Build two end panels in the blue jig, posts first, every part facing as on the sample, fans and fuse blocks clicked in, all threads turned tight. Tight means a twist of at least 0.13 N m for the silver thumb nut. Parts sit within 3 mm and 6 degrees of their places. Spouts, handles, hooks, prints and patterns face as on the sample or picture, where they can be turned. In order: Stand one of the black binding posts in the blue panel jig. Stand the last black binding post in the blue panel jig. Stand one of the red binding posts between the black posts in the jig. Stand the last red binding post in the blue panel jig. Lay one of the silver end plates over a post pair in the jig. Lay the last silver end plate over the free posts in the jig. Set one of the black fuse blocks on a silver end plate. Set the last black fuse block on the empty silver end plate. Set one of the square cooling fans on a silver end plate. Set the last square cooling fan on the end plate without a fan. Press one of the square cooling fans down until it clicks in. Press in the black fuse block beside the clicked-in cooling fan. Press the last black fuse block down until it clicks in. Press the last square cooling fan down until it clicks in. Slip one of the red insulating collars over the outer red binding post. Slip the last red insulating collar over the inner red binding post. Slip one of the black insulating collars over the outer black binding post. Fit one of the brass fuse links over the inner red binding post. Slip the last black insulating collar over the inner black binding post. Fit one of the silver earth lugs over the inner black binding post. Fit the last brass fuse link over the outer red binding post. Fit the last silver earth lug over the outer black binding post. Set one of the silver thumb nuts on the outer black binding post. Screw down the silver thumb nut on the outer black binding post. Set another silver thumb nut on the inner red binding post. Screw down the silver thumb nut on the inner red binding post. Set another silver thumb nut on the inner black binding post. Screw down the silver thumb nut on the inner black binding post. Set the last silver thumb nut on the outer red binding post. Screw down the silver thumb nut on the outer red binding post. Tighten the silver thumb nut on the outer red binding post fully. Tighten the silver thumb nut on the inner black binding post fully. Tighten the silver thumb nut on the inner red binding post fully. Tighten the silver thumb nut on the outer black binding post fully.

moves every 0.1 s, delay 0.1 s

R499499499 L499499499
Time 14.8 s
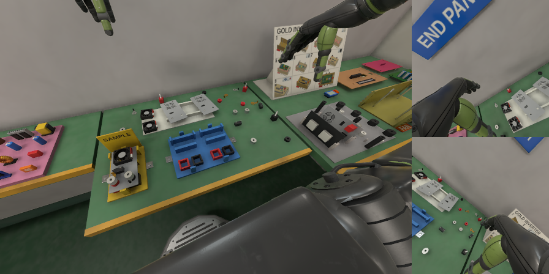C551 R562540345500600501462499592096t515488623i521606624m504606625r487607622l472604602e619540289 L443519352500600500538500408096t515512623i521394624m504394625r487393622l472396602e414507274 E477551

R499496499 L499497499
R499490499e500493501 L499491499e501491500
R499482499e500486501 L500482498e500483500
R499476499e500478500 L499475498e501477500
R499472499e500472497 L499473499e504476500
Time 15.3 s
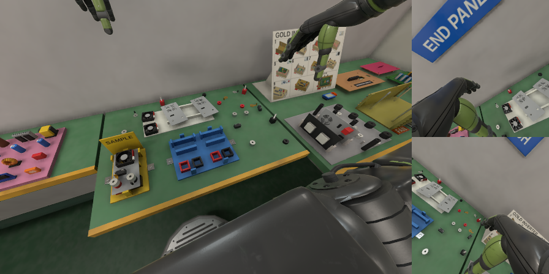C551 R562539345500600501462499592096t515488623i521606624m504606625r487607622l472604602e619540289 L443518352500600499538500408096t515512623i521394624m504394625r487393622l472396602e414508274 E477551

R500474498e500476498 L499475499e503477500
R500476499e500479500 L500476498e502478500
R499479499e500482501 L500479499e500480501
R499478499e500481501 L500479499e500479501
R499480499e500484503 L499481499e499480500
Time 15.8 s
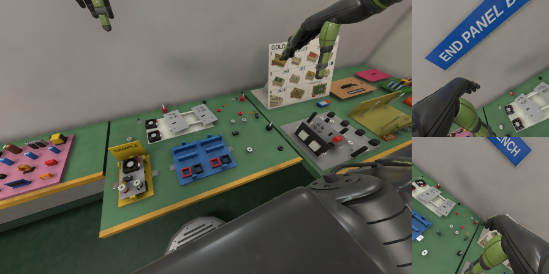C551 R562538345500600501462499592096t515488623i521606624m504606625r487607622l472604602e619538288 L443517352500600499538499408096t515512623i521394624m504394625r487393622l472396602e415508274 E477551

R499485499e500491505 L498485498e497483500
L499493498e498491501
hold
hold
hold
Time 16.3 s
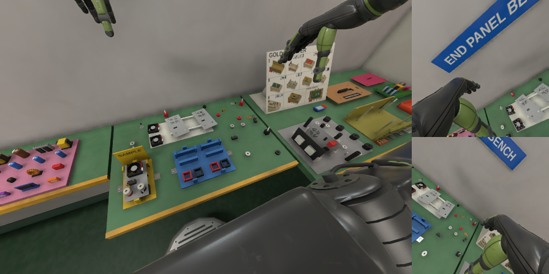C551 R562540345500600501462499592096t515488623i521606624m504606625r487607622l472604602e619540289 L443519352500600499538499408096t515512623i521394624m504394625r487393622l472396602e414507274 E477551

hold
B500499500
B498492498
B494480493
B490467489
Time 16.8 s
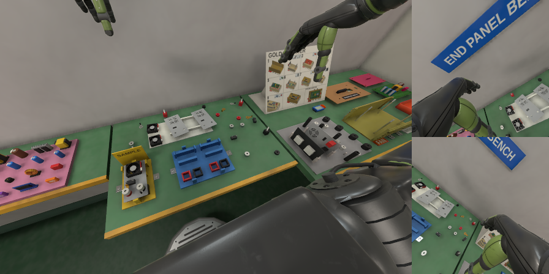C550 R562539345500600501462500592096t515488623i521606624m504606625r487607622l472604602e621540289 L444519352501600499538499408096t515512623i521394624m504394625r487393622l472396602e416507275 E477551

L508497499 B488458486
B487454486
B488458487
B490467490
B494480493
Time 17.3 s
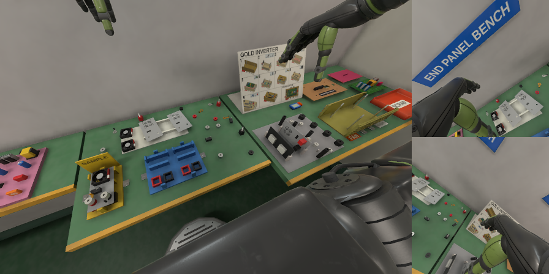C551 R561540345499600501462499592096t515488623i521606624m504606625r487607622l472604602e616540288 L443518351499600499538500408096t515512623i521394624m504394625r487393622l472396602e411507274 E477551

hold
hold
hold
hold
hold
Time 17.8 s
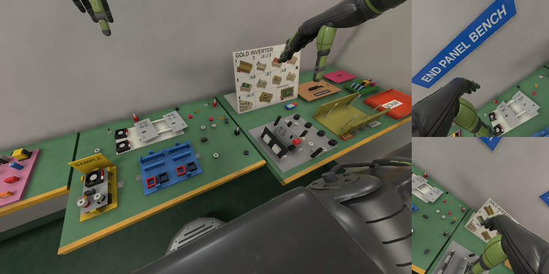C550 R562539345500600501462499592096t515488623i521606624m504606625r487607622l472604602e620539289 L443519351501600499538499408096t515512623i521394624m504394625r487393622l472396602e414508274 E477551

hold
hold
hold
hold
hold
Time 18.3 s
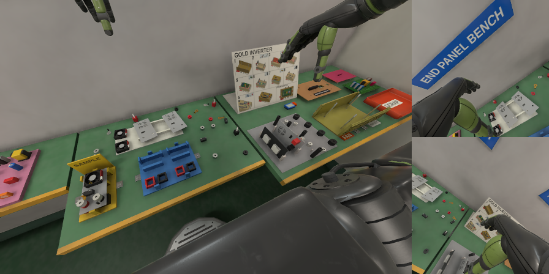C551 R562540345500600501462499592096t515488623i521606624m504606625r487607622l472604602e619540289 L443519351500600499538499408096t515512623i521394624m504394625r487393622l472396602e414507274 E477551

E506500
E526499
E555498
E579496
E583496
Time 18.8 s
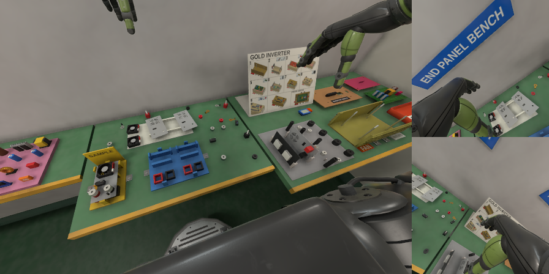C550 R576540336500600501474499597096t515488623i521606624m504606625r487607622l472604602e625540272 L460519358500600499526499403096t515512623i521394624m504394625r487393622l472396602e420507285 E484551

E564497
hold
hold
hold
hold
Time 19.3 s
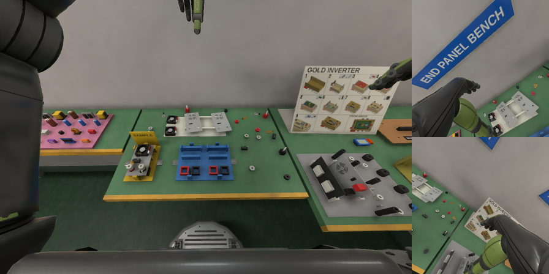C549 R601540311500600501501499600096t515488623i521606624m504606625r487607622l472604602e631540237 L494519363500600499499499400096t515512623i521394624m504394625r487393622l472396602e437508304 E500550

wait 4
L501500498500500498500
L504502498499501495500
L507503497497501492500e497503501
L510504496496501489500e495503501
L513504494495502485500e492505502
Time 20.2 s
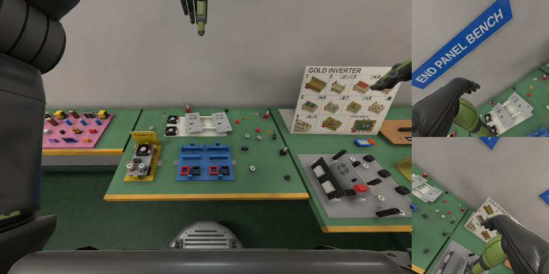C549 R601540311500600501501499600096t515488623i521606624m504606625r487607622l472604602e631540237 L497520363506600497498497400096t515512623i521394624m504394625r487393622l472396602e436509304 E500550

L516505492494502482500e490508504
L518503490492501479500e488509503
L520501488489501476500e487509503
L521498485487500473500e485511503
L521493482484499470500e483513503
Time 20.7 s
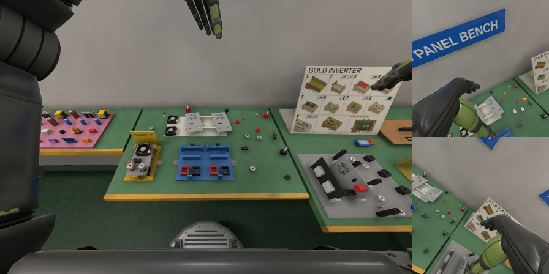C549 R601540311500600501501499600096t515488623i521606624m504606625r487607622l472604602e631540237 L508522358539590483493485401096t515512623i521394624m504394625r487393622l472396602e430513306 E500550

L519488480480498468500e482515503
L516482479477498467500e481516503
L511476479473497465500e480517502
L505470481468496464500e478518500
L498465484464495464500e478518499
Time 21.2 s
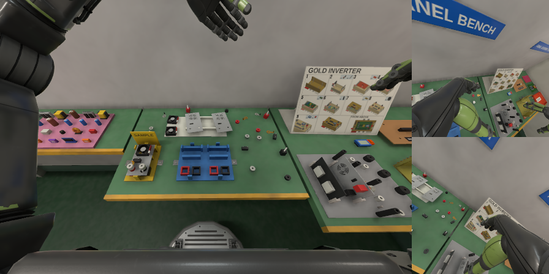C549 R601540311500600501501499600096t515488623i521606624m504606625r487607622l472604602e631540237 L519513347581541459479456413096t515512623i521394624m504394625r487393622l472396602e420521307 E500550

L491460489461495464500e478519498
L482460495457496464500e476522496
L473462503453496464500e476522495
L465466511449497465500e476521493
L459473518447498466500e476521491
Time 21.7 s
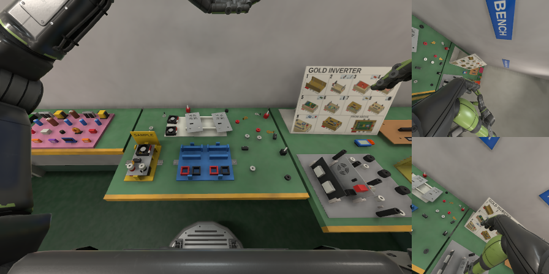C549 R601540311500600501501499600096t515488623i521606624m504606625r487607622l472604602e631540237 L514490344583453471445429457096t515512623i521394624m504394625r487393622l472396602e407531305 E500550

L454482524446499467500e476521489
L451493528445501467500e477521488
L451506531444502468500
L452519532443502469500
L454532530442502470500
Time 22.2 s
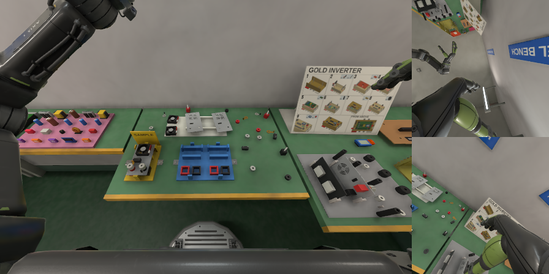C549 R601540311500600501501499600096t515488623i521606624m504606625r487607622l472604602e632540237 L488481361540421547408464518096t515512623i521394624m504394625r487393622l472396602e394542299 E500550

L458543525443502470500
L463552519444501471500
L468560511445500473500e482514480
L472564502446499474500e482513479
L476567494448498477500e484510479
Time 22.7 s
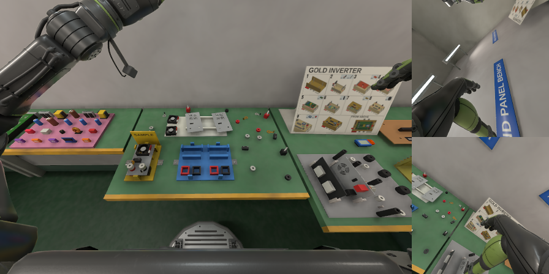C549 R601540311500600501501499600096t515488623i521606624m504606625r487607622l472604602e632540237 L466509376515492599410541517096t515512623i521394624m504394625r487393622l472396602e383550289 E500550

L478567487451496480500e485510479
L478565480454494483500
L475565476456492487500
L471561473459491491500e486503475
L467557471463491496500e488504476
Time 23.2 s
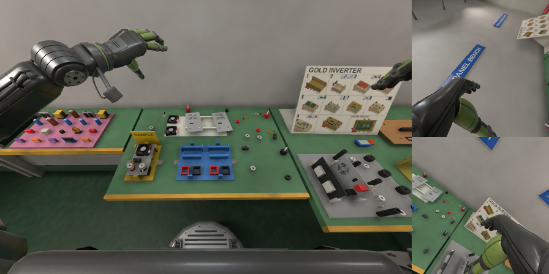C549 R601540311500600501501499600096t515488623i521606624m504606625r487607622l472604602e632540237 L452552365517573566434558453096t515512623i521394624m504394625r487393622l472396602e373555274 E500550

L463552470467491500500e489502476
L460546470472492503500e491500477
L460538472476494505500e491500477
L462531474480496506500
L467525476483498506500
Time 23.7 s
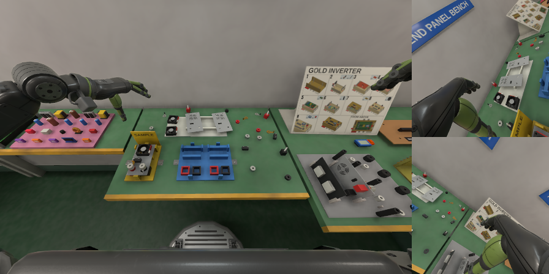C549 R602540311500600501501499600096t515488623i521606624m504606625r487607622l472604602e632541237 L434577350509596525442525423096t515512623i521394624m504394625r487393622l472396602e369556264 E500550

L472519479486499505500
L478513483490500504500
L485509487493500503500
L491505492495500502500
L496502496
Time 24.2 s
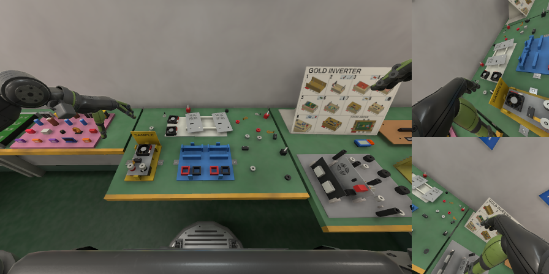C549 R601540311500600501501499600096t515488623i521606624m504606625r487607622l472604602e632541237 L420587338501600501442501418096t515512623i521394624m504394625r487393622l472396602e366554256 E500550

hold
L500499500
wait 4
L500499500
hold
L500499500
hold
L500499500
hold
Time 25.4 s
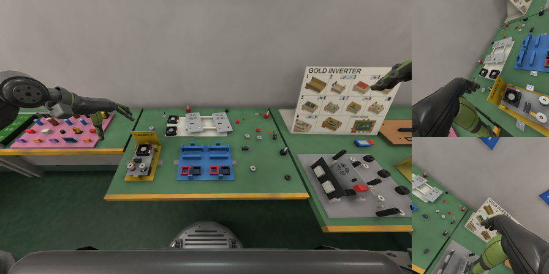C549 R602540311500600501501499600096t515488623i521606624m504606625r487607622l472604602e632541237 L419587337500600500442500418096t515512623i521394624m504394625r487393622l472396602e366554256 E500550

Li499500500m500510500r500504501
Li497500500m500534493r500524499l501512505
Li495500500m501555471r501558481l505543504
Li495500500m502550457r502560455l507563481
Lm502528461r502539451l505551456
Lm501508479r502512467l503523457
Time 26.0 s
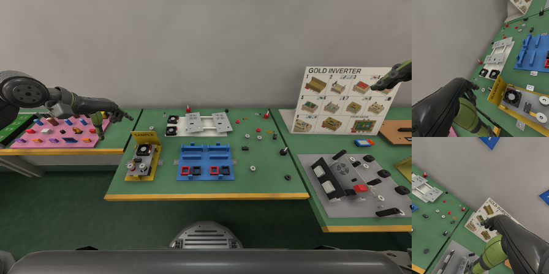C549 R602540311500600501501499600096t515488623i521606624m504606625r487607622l472604602e632541237 L419587337500600500442500418073t515512623i516395624m505453591r489456592l477451597e366554256 E500550

Lm501503492
Lm500500494l500499491
Lm500500496r500499495l500499496
hold
R500501501
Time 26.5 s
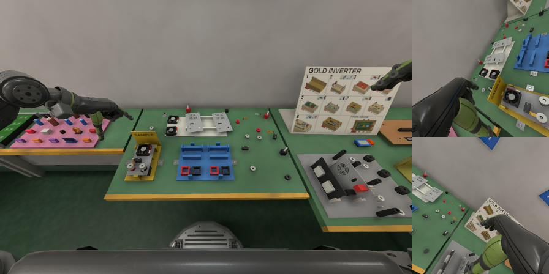C549 R602540311500600501501499600096t515488623i521606624m504606625r487607622l472604602e632541237 L419587337500600500442500418072t515512623i515395624m506456575r490460568l478461560e366554256 E500550

R500504503500499500500
R500507505500497501500
R499510507499496501500
R498514509499496501500e501505501
R497517511500495501500e502507501
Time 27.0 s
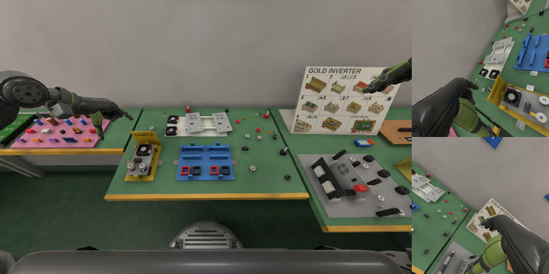C549 R601544314499600500497500600096t515488623i521606624m504606625r487607622l472604602e632543238 L419587337500600500442500418072t515512623i515395624m506456575r490460566l479461560e366554256 E500550

R496519512500494501500e501510503
R495521514499493501500e500510505
R493524515499492502500e500511507
R490526516500491502500e500512507
R488527517500490501500
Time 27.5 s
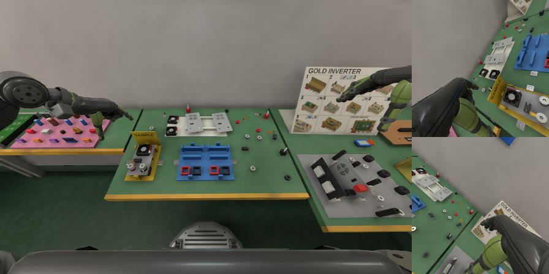C549 R599556321496600499484501599096t515488623i521606624m504606625r487607622l472604602e632547240 L419587337500600500442500418072t515512623i515395624m506456575r490460566l479461560e366554256 E500550

R486527517500489500500
R484527515501489500500e496556537
R482527515501489501500e500562537
R474528521502486500500e498533532
R473529520501486498500e498507522
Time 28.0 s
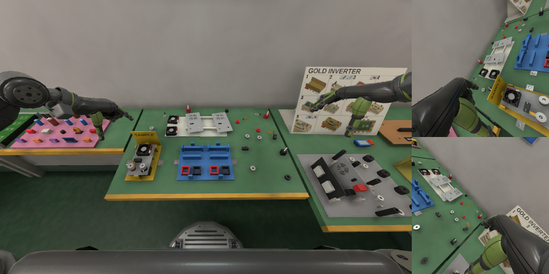C549 R593570329495600498467500594096t515488623i521606624m504606625r487607622l472604602e632553244 L419588337500600500442500418072t515512623i515395624m506456575r490460566l479461560e366554256 E500550

R476528514501488498500e498503515
R481522508501490499500e499501510
R484519506501491499500e498501510
R487516505501493499500e498502509
R489514504501494499500e498501508
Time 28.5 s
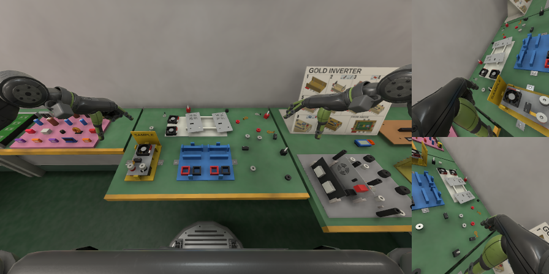C549 R582583336499600499449500586096t515488623i521606624m504606625r487607622l472604602e631555252 L419587337500600500442500418072t515512623i515395624m506456575r490460566l479461560e366554256 E500550

R491510503501495499500e499500505
R494507502501496500500e499499504
R496504501
hold
R500499499500500500500
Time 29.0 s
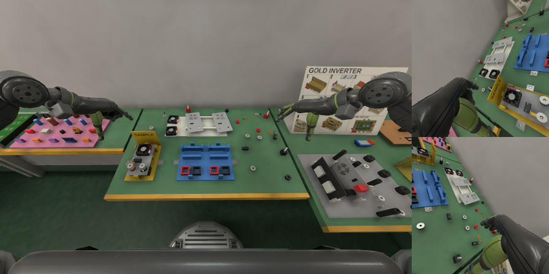C549 R578587337500600500443500582096t515488623i521606624m504606625r487607622l472604602e630555255 L419587337500600500442500418072t515512623i515395624m506456575r490460566l479461560e366554256 E500550

hold
hold
hold
R500499499
hold
R500498498
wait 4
Rm500499500
Ri498500500m500485500r500492501l500499501
Ri496500500m500453485r500462496l502480507
